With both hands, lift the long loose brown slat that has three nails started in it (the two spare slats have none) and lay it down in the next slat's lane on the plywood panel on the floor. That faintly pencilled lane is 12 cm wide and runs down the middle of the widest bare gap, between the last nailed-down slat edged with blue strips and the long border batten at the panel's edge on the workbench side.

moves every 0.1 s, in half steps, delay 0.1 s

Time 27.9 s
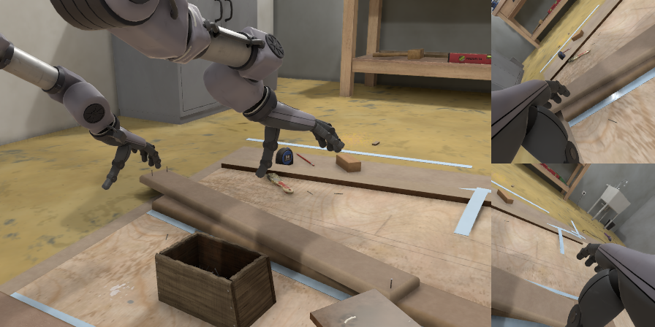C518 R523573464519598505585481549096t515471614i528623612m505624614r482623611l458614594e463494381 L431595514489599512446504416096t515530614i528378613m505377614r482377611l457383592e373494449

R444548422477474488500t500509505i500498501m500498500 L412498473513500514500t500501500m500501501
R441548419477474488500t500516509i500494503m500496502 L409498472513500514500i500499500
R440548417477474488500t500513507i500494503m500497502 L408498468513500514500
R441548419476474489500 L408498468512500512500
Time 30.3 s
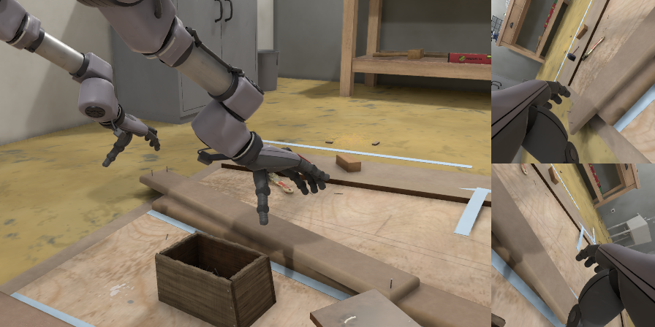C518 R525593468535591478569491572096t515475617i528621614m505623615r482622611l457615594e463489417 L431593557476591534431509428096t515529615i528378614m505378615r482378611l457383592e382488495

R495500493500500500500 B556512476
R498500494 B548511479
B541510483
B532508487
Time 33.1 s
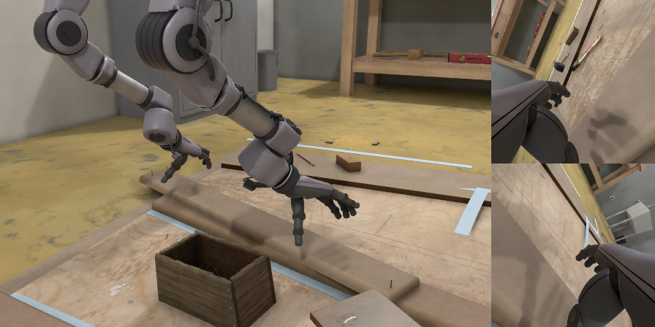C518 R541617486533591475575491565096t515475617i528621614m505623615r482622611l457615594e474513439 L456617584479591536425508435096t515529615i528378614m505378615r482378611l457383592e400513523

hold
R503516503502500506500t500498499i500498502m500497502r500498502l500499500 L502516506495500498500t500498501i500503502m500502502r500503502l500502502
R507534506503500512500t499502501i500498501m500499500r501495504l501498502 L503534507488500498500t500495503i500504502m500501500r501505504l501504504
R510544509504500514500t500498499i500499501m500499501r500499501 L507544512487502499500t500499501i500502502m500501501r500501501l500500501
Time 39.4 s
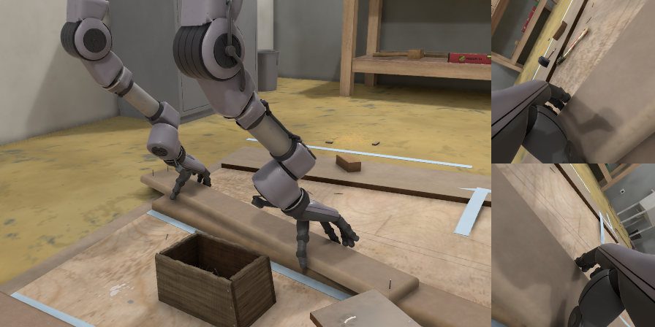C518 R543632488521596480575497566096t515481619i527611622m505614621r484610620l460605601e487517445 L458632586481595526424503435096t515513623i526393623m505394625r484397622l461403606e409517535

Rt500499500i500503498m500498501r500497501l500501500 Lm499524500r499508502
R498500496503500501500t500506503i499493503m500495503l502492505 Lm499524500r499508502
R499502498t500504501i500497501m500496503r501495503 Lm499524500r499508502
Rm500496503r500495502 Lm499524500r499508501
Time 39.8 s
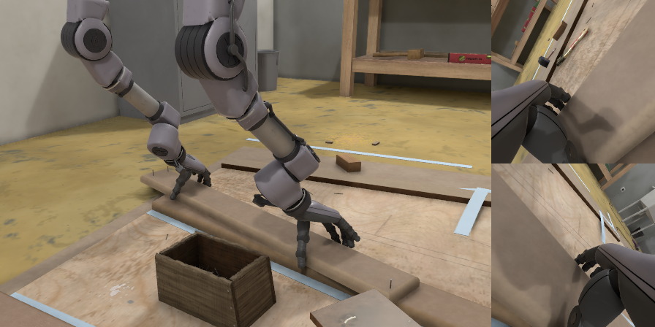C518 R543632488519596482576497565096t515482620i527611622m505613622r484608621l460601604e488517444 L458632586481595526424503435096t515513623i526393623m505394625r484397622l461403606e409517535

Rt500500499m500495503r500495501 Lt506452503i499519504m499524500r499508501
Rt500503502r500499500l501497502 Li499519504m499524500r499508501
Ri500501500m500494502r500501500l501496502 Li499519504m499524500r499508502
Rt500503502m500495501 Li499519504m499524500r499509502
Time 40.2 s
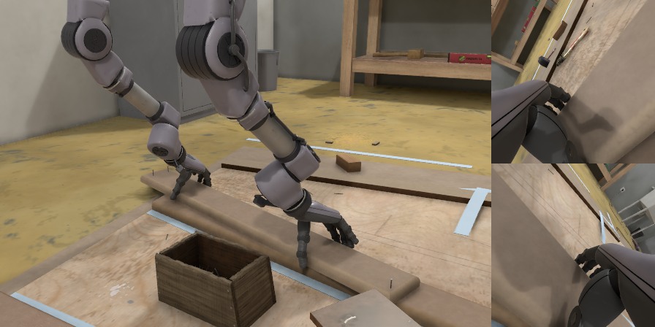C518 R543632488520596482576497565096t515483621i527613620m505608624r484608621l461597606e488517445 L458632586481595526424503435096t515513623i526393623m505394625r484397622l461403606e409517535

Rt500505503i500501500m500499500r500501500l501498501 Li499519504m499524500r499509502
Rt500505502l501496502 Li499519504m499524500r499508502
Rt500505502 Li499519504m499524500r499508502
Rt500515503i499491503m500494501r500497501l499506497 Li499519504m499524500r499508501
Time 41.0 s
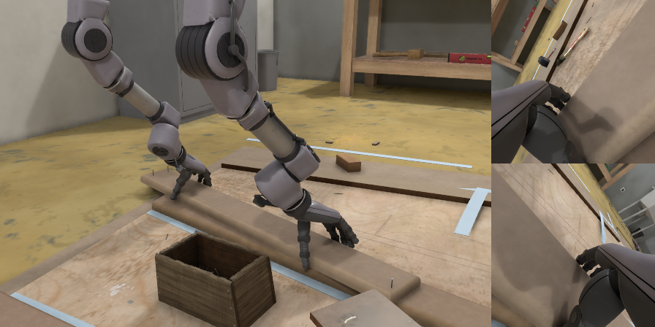C518 R543632488520596482576497565096t515491624i526610621m505609624r484608621l461600604e488517444 L458632586481595526424503435096t516513623i526393623m505394625r484397622l461403606e410517535

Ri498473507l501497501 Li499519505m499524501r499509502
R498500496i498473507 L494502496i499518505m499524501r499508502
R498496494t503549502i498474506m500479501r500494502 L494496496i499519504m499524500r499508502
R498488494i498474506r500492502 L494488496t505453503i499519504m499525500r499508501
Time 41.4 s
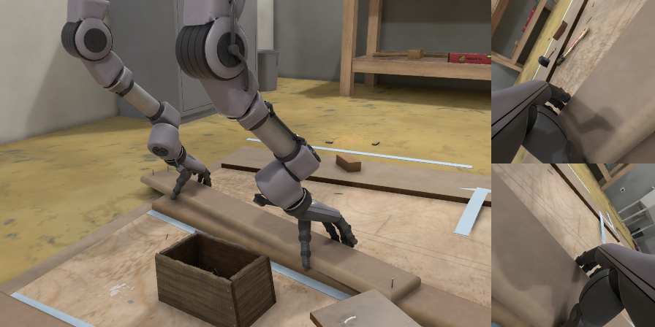C518 R543632488519596482576497565096t514489623i526610622m505608625r484606621l462594607e487517444 L458632586481595526424503435096t516513623i526392623m505394626r484397622l461403606e409517535

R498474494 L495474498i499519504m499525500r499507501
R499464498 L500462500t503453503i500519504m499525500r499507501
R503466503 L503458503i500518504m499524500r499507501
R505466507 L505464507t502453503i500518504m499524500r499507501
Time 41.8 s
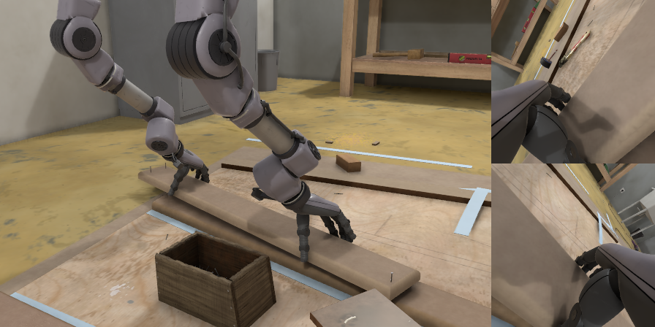C518 R542627487520596482576497565096t514493624i526608623m505607625r484604622l462594607e485516440 L457627585481595526424503435096t517509624i526395623m505396626r484400623l461403606e405516533

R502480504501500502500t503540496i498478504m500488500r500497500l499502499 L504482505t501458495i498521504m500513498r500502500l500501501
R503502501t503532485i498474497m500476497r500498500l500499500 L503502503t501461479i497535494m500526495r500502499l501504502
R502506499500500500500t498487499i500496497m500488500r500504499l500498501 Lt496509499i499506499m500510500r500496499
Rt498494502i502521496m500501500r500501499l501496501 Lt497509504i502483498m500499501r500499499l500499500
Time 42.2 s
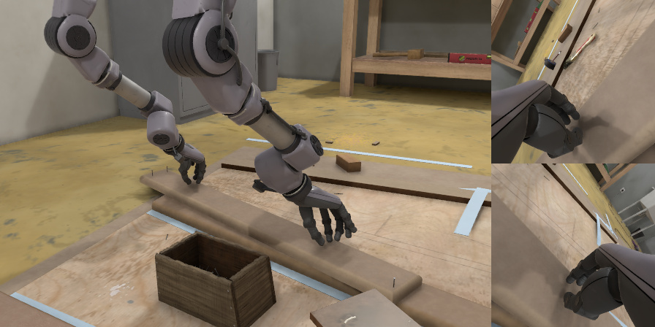C518 R543624488519597482576497565008t517548619i522569627m505573625r485598623l463591608e484515437 L458624586481595527424503435000t518449616i522433625m505433623r485405622l462407607e402515532

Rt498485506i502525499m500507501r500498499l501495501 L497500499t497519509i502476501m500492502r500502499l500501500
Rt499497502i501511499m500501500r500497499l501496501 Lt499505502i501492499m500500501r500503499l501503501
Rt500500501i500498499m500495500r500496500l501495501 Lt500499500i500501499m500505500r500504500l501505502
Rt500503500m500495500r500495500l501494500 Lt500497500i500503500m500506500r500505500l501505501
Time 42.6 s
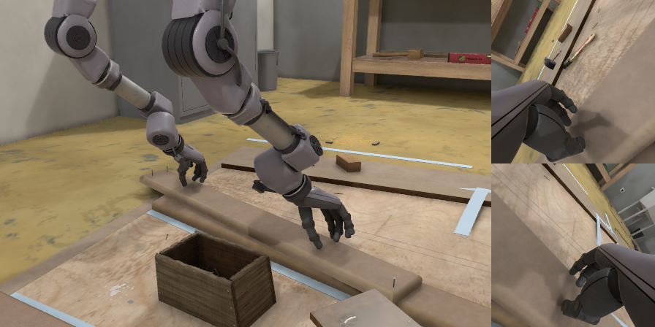C518 R542624488519597482576497565036t515533625i524591626m505578625r485597622l464586609e484515437 L457624585481595527424503435032t515467624i524412626m505428626r485407622l463412609e402515532

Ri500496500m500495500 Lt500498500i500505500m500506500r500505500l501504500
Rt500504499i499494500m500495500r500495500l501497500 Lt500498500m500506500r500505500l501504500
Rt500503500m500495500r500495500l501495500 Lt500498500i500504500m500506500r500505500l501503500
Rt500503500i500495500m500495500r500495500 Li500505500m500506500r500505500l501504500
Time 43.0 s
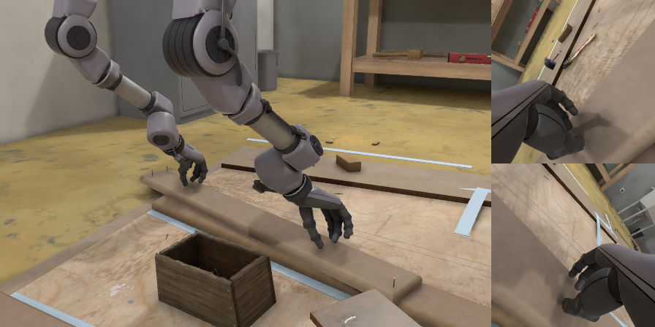C518 R542624488519597482576497565025t515538624i524585625m505571625r485590622l465580610e484515437 L457624585481595527424504435023t515464624i524417626m505435626r486413622l464417610e402515532

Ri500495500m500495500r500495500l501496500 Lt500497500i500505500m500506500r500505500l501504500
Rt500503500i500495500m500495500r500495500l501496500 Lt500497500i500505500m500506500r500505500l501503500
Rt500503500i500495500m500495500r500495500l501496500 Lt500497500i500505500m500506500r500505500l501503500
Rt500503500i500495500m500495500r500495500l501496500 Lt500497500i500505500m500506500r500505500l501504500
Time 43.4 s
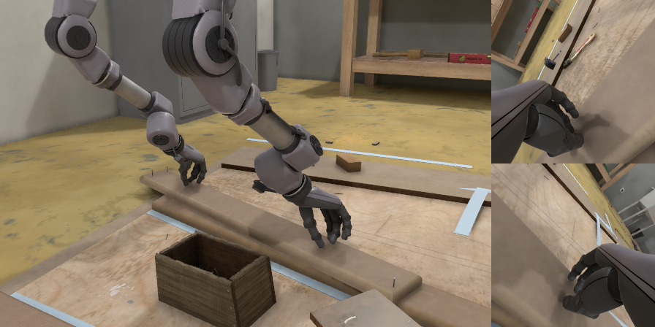C518 R542624488519597482576497565016t515541625i523579625m505565626r486584622l466574609e484515437 L457624585481595527424504435013t515461625i523423626m505443626r486419622l465421610e402515532

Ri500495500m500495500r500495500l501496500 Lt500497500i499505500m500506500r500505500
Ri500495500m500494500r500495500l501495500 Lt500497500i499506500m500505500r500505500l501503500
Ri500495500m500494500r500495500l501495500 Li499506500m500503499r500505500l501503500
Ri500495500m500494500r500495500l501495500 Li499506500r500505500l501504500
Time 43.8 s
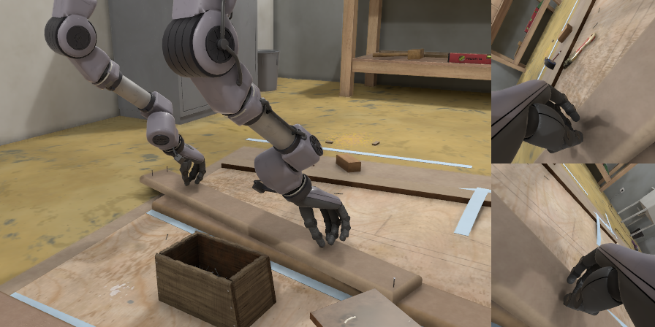C518 R542624488519597482576497565009t515543625i523574625m505559626r486579622l467569609e484515437 L457624585481595527424504435005t515458625i523429626m505448626r487425622l466425610e402515532

Ri500495500m500494500r500495500l501495500 Li499506500r500505500
Ri500495500m500494500r500495500l501495500 Li499506500r500505500l501504500
Rt500493500i499489500m500503500r501487500l501494500 Lt500504500i499510500m500495500r501512500l502512500
Rt500489500i499494500m500509500r501489500l500499500 Lt500509499i500505499m500491500r501510500l502509500
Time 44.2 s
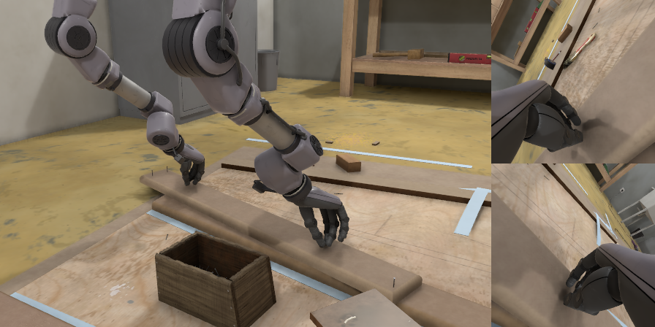C518 R542624488519597482576497565003t515542625i522566626m505553626r487570622l469562610e484515437 L457624585481595527424504435000t515458625i522438626m505448625r487433622l468432610e402515532

R501500502501500502500t500487500i500499500m500513500r500495500l499504500 L502500499497500499500t500512500i500499500m500489500r500503500l501503500
R502500504t500487500i501507500m500512500r500504500l498507500 L504500498496500495500t500513500i501492500m500489500r500495500l499495500
R502498506503498501500t500488500i501510500m500511500r499509500l498508500 L504498500496500495500t500512500i501489500m500489500r499490500l498493500
R501498506505498502500t500488500i501511500m500511500r499511500l498510500 L502498499494500496500t500512500i501489500m500489500r499489500l498492500
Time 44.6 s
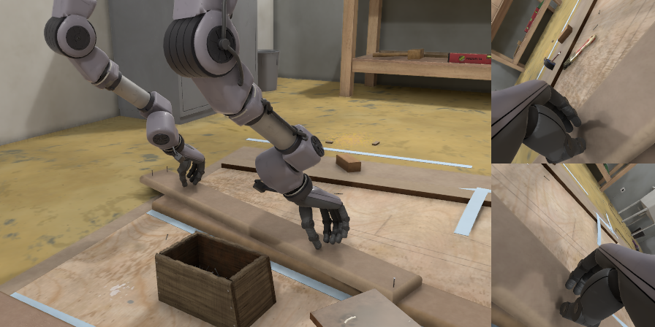C518 R542624488518597483576498565024t515528625i522566625m505566626r487567622l468567610e485515437 L458624585483595525425504434020t515471625i522436626m505436625r488435622l468434610e401515532

R500500504503500503500t500488500i501511500m500511500r499511500l497512500 L504498498493500494500t500511500i501489500m500489500r499489500l498490500
R502500504503500503500t500488500i501511500m500511500r499511500l497512500 L503500497493500494500t500511500i501489500m500489500r499489500l498488500
R502500504503500503500t500488500i501511500m500511500r499511500l498509500 L504500498494500496500t500511500i501489500m500489500r499489500
R502500504503498503500t500489500i501511500m500511500r499511500l498510499 L504500498494500496500t500512500i501489500m500489500r499489500l498489499
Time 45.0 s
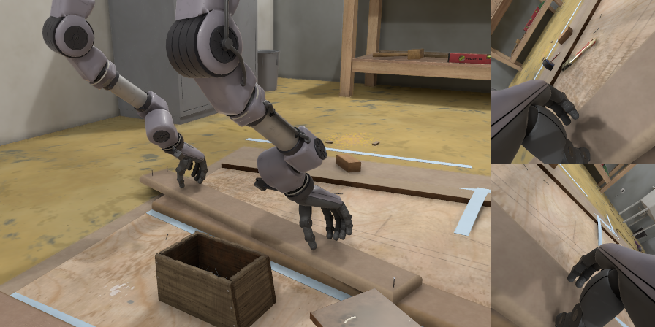C518 R543624489516598486575497566052t515513625i523580626m505580626r486581622l465581610e486515436 L459624584486597520425503434048t515484625i523422626m505422625r486421622l465421610e400515534

R502500504503498503500t500489500i501511500m500511500r499511500l498510498 L504500498493500494500t500512500i501489500m500489500r499489500
R502500504t500489500i501511500m500511500r499511500l498510497 L504500498494498496500t500512500i501489500m500489500r499489500l498492499
R499500503501500502500t500488500i501511500m500511500r499511500l498509497 L502500499497498497500t500512500i501489500m500489500r499489500l498493498
R499500503501500502500t500489499m500511499r499510500l498509496 Lt500511500i501491500m500489500r499489500l498491497
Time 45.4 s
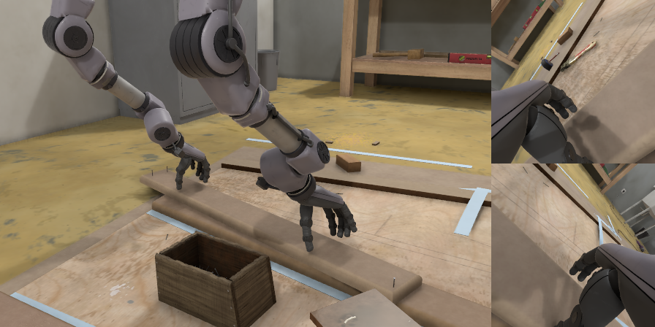C518 R543624490515598488575497566084t515497625i525597626m505596626r485597622l462595607e487515436 L460624584489598516426503433081t515501625i525406626m505406625r485405622l463409608e399515536

Rt500490498i501510498m500511499r499510499l498508496 L500500500t500510499i501490499m500489500r499490500l498489495
Rt500490496i501510496m500511497r499511497 Lt500510497i501490497m500489498r499490498l498489494
Rt500488494i501512494m500511495r499511495l499506496 Lt500512495i501489495m500489496r499490496
Rt500488494i501512494m500511494r499510495l498510493 Lt500513494i501489494m500489495r499490495l498492495
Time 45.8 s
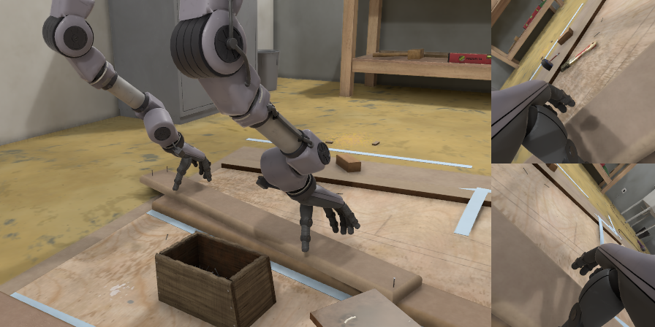C518 R543624490514598488575497566096t515484621i526609622m505610623r483610620l460603603e487515436 L460624584490598516425503433096t515514622i526393623m505392624r484392620l460399603e399515536

Rt500488494i501511493m500511493r499509494 Lt500512494i501488493m500488493r499489493l497488491
Rt500492497r499507495l498508493 Lt500509496i501491494m500491494r499491494l498490493
Rl499505496
Ll499497497
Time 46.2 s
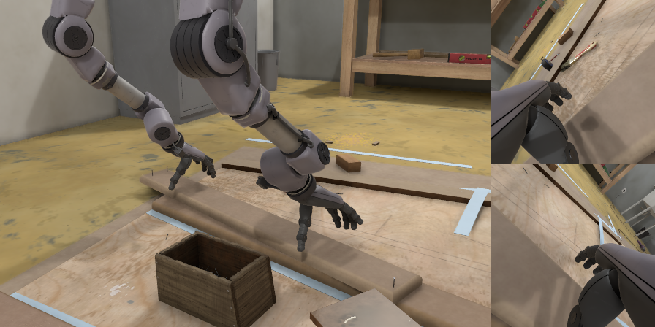C518 R543624490514598488575497566096t515473616i527619615m505620616r482620613l458614594e487515436 L460624584490598516425503433096t515527616i527381616m505380616r483380613l458388597e399515536

Ll499496497
hold
hold
hold
R500514500t500502500i500499501m500498501r500499501l500499501 L500514500t500498500i500501501m500501501r500501501l500500499
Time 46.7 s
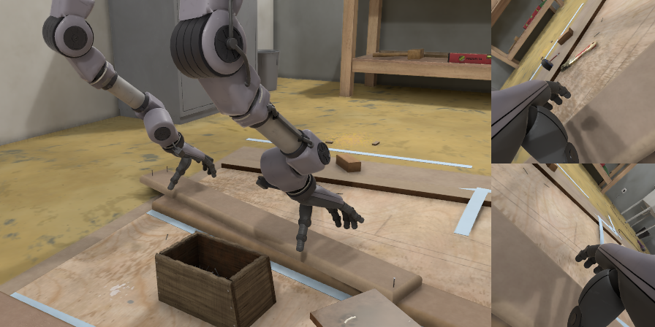C518 R543624490514598488575497566096t515472616i528620615m505621616r482620613l457615593e487515436 L460624584490598516425503433096t515527616i528380615m505380616r482380613l458386595e399515536

R500528500t500504502i500498501m500499500r500497502l501497502 L500528500t500496502i500502501m500501500r500503502l500502501
R501532502t500501500i500500501m500499501r500499501l500499501 L502534499t500500499i500500501m500500501r500501501
R502532504t500503501i500497503m500497503r500497502l501497502 L503532501t500498501i500503503m500503503r500503502l500501501
R501524502t500504501i500496503m500496503r500496503l501496504 L500524500t500496501i500504503m500504503r500504503l501502502
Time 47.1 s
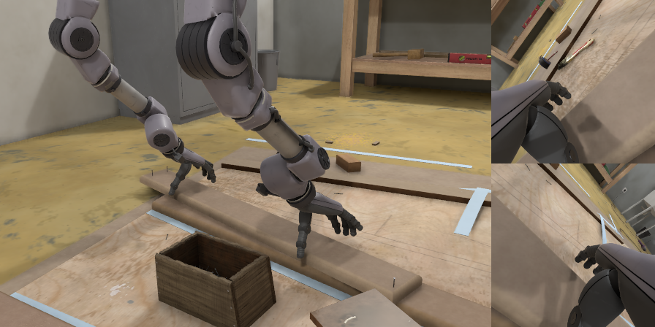C518 R543630490514598488575497566096t515475617i527619616m505620617r483618614l458613595e490517441 L460630584490598516425503433096t515524617i527381616m505380617r483382614l459390598e405517538

R500516500t500505501i499493504m500495503r501495503 L500516500t500496501i499507504m500505503l501505503
Rt500504502i499493504m500495503r500495503l501495503 Li499507504m500505503r500504503l502508505
R497502499t500504502m500496503r500495503l501495503 Lt500497502m500505503r500505503l502507505
Rt500504502i499495503m500496503l501495503 Lt500497502i499505503m500505503r501505503l501504503
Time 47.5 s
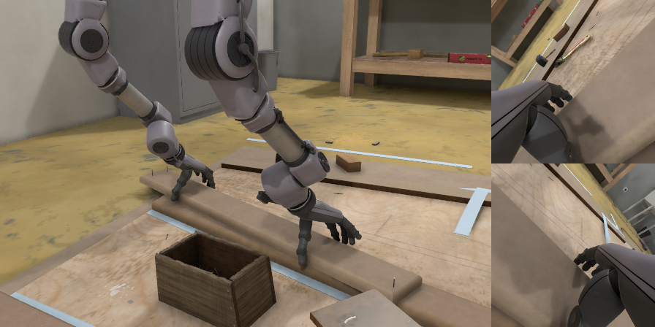C518 R543633491514598488575497566096t515480619i527612621m505614621r483613618l459607600e491517443 L460633584490598516425503433096t515520619i527388621m505386621r483386618l460397602e407517539

Rt500501501i499495503m500495503r500496503l501497503 Li499505503m500505503r501505503
Rt500501500m500495502r500495502l501497503 Lt500501499i499505503m500505503r500505502l501503502
Rt500503502i500499500m500495502r501495502l501497502 Lt500498501i500501500m500505502r501505502l501503502
R498502496t500505502m500495501r501495501l501496502 L497502499t500499500m500505501r500505501
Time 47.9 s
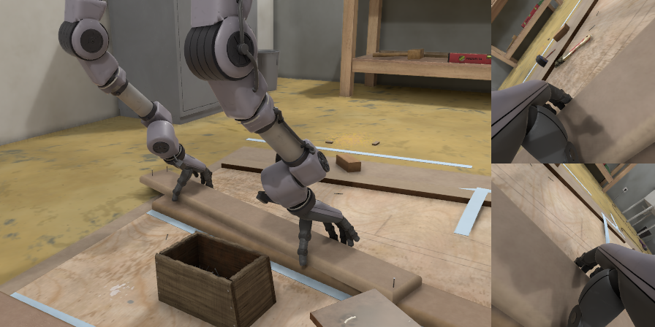C518 R543632491514598488575497566096t515482620i526608623m505609624r484608621l460603602e491517443 L460632584490598516425503433096t515518620i526392623m505391624r484392621l461400604e407517539

Rt500499500m500496501r500496500l501496502 Lt500499500m500505500r500504500l501503502
Rt500499499m500499501r500499500l501496502 Lm500505500r500505500l501504502
Rt500519504i499491503m500494501r500497501l500502499 Lm500505500r500505500l501504502
Rt501537506i499482505m500489501r500494501 Lt500499500m500501500r500501500
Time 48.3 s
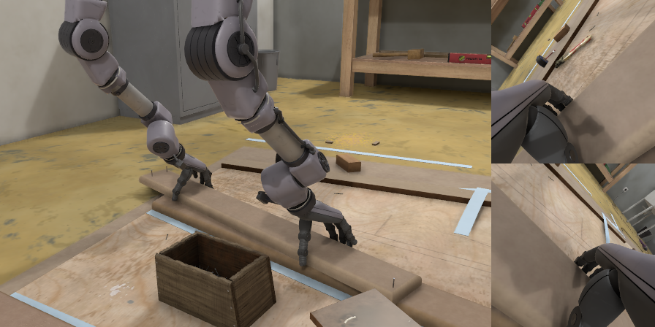C518 R543633491514598488575497566096t515482620i526608623m505605625r484605621l462595607e491517443 L460632584490598516425503433096t515519619i526393624m505397625r484398621l462405607e407517539

Rt501549503i498476505m500485501r500492502 L497502497498500501500t500483505i499510503m500504501r500503501l499497499
R500500500i498476504 Lt500466506i499518505m500509501r500505501
Rt502546502i498477504r501491502 Lt501454504i498526505m500514501r500507501
Rm500484501r501491502 Li498527505m500516500
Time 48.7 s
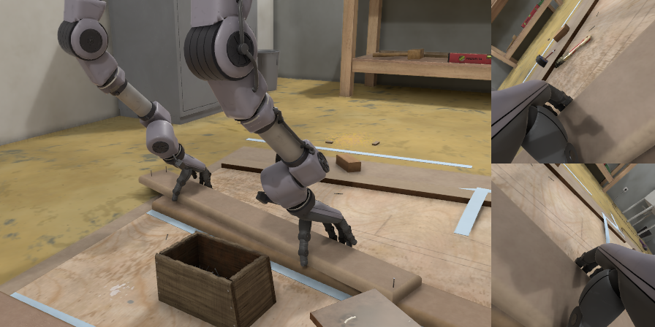C518 R542633490514598488575498566096t515487622i526606624m505605626r484605621l462596606e491517443 L460632584490598515425503433096t515516621i526394624m505397625r484397621l462405607e406517539

R500496500 L500500500i498528505r501509502
R500492500 L498496501t501458502i498528505
R499484498 L498488501i498528505
R499476498 L497480499
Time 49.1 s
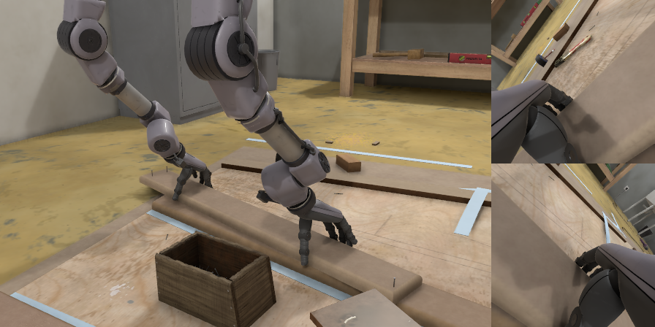C518 R543632491513598487575499566096t515487622i526607623m505606626r484606621l461597606e491517442 L460632584489598514426502433096t515515622i526393624m505397625r484397622l462405607e405517539

R502470499 L498472501
R503468503 L501472502
R504466505t501544502i498475505 L501480502t502467501i499520503r500502500
R506472504 L500492500t503466502i499520499m500511499r500500499l500502501
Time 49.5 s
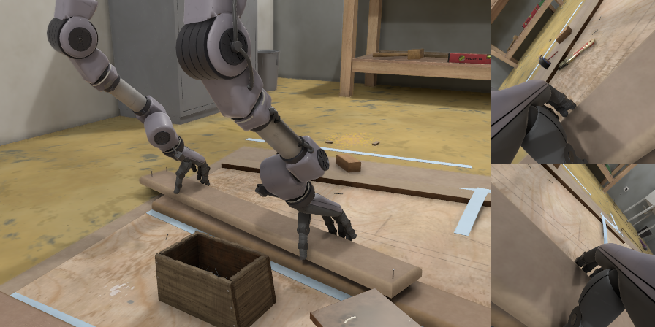C518 R542627490514598487575498566096t516488623i526607623m505606626r484606621l461597606e488516438 L460625584490598515426503433074t513498625i525408628m505411625r485406623l462405607e400515537

R503482501 Lt503475501i499517498m500508499l501505502
Lt502481496i499519494m500514498r500501499l502507503
Lt502492496i499515496l502509502
L494506492t501503498i499510498m500505500l502510501
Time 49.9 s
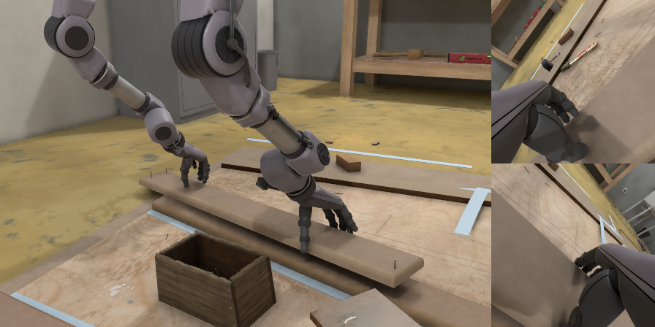C518 R543625491514598487575498567096t515486622i526607624m505605626r484606621l461597606e487515436 L461624585491598516425503433032t516469624i523421626m505424624r485406622l463411609e399515537

Lt500498498i499512498m500512500r500502500l502510500
Lt500496498i499511499m500511500l502509499
Rt501544502i498475505 Lt500492498m500510499r500502500l502509499
Lt500492498i499508499m500507499r500502500l502510499
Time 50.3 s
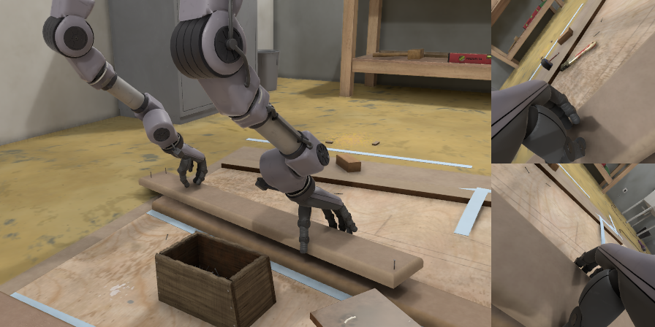C518 R542625490514598487575498566096t515486622i526607624m505605626r484606621l461597606e487515437 L459625584490598515425503433018t516468622i522436623m505435624r485408622l466423610e399515536

Lt500492498i499507498m500506499r500502500l502510500
Lt501492498i499507499m500506500r500503500l502510500
Lt501493498i500506499m500505500r500503500l502510500
Lt501493498i500505499m500505499r500503500l502509500
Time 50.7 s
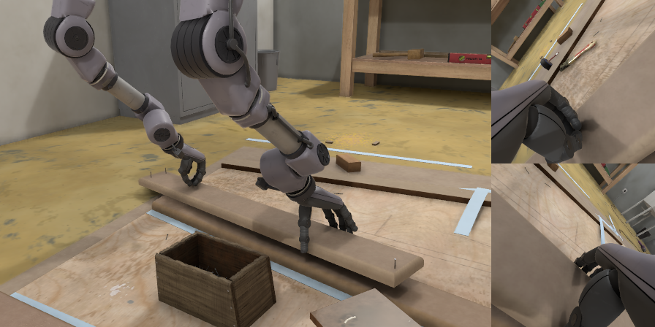C518 R542625491514598488575498567096t515487622i526607624m505605626r484606621l461597606e487515437 L460625584490598515425502433000t516458619i521445622m505443623r485411622l468435609e399515536

Lt498514505i501493503m500497502r500501500l500501500
Lt498511505i500496503m500499502r500503500l500501500
Lt499508504i500497502m500501502r500505500l501504500
Lt500500502i500500502
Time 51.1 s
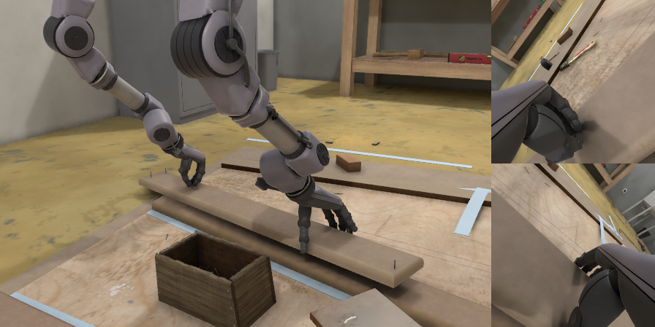C518 R542625490514598487575498566096t515487622i526607624m505606626r484606621l461597606e487515437 L460625584490598515425503434007t515467623i521445624m505444625r486414622l470441609e399515536

Lt500497500i500501501m500504500r500505500l501505500
Rt501542502i498474505m500482501 L503500501t500503500i501490501m500490500r502519500l499494500
L502496499t500508500i502484501m500486501r501513500l497487500
L500492500t500511500i502478500m500486500r501507499l497484500
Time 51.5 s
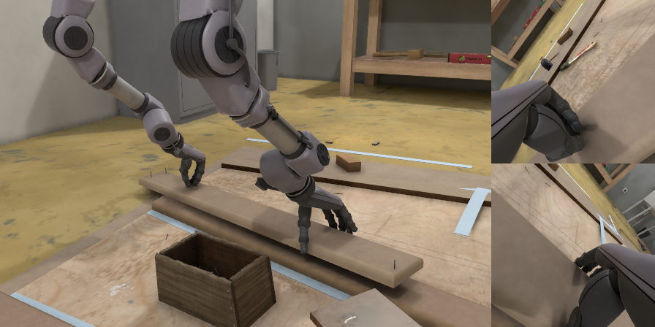C518 R542625491514598487575498566096t515487622i526607624m505605626r484606621l461597606e487515437 L460624584490598515425502433010t515467624i521442625m505443625r487427622l470443610e399515536

L499496498502500499500t500512500i501486500m500487500r500495499l498489500
L499498498504500498500t500511500i501491500m500488500r499491500l498490500
L499500498504500498500t500511500i501493500m500487500r499490500l497488500
L499500498504500498500t500511500i501492500m500488500r499489500l497487500
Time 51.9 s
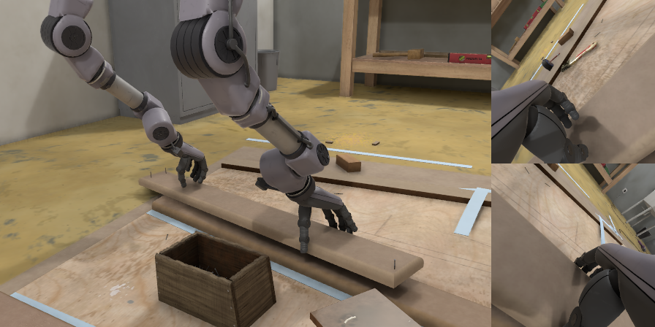C518 R542625491514598488575498567096t515487622i526607624m505605626r484606621l461597606e487515436 L459623584490598517425504433042t515481624i523423625m505425625r487424622l466427610e398515535

L499500498504500498500t500512500i501490500m500489500r499489500l497487500
L499500498t500512500i501490500m500489500r499489500l498489499
Lt500512500i501489500m500489500r499489500l498491498
Lt500511500i501489500m500489500r499489500l498492497
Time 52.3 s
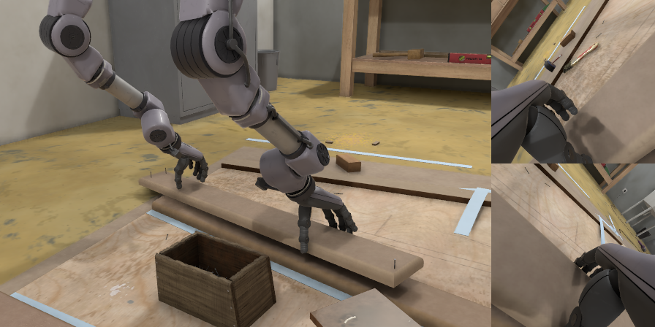C518 R542625491514598488575498566096t515487622i526607624m505605626r484606621l461597606e487515436 L459623583491598519425506434070t515495625i524411625m505411625r485411622l463410609e398514534

Lt500511500i501489500m500489500r499490500l498492497
Lt501510499i501491500m500489500r499492500l498492496
Lt501510497i501490497m500489498r499489499l499493496
Lt500510496i501490496m500489497r499488497l498490494
